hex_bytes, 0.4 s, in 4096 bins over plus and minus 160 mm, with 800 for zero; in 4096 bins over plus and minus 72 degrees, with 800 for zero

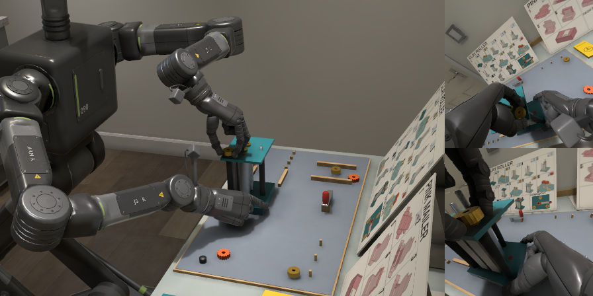R 6 795 1272, 24 64 73, 95 0 -31, 67, tips 16 -8 124, 16 102 125, 6 45 63, -10 43 56, -22 42 51. L -25 652 1286, 0 100 0, -99 1 16, 20, tips 14 -29 125, 24 -64 125, 7 -65 125, -10 -40 66, -21 -39 59. Base. Camera 821, -3 45 89, 100 6 0

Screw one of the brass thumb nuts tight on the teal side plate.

8057FE8038008008007548008008008008008008008008008008008008008008007F07F78017F47FABC1F818107627DB7F28257EF7F78157EE8018007D88097FE7D6800800800
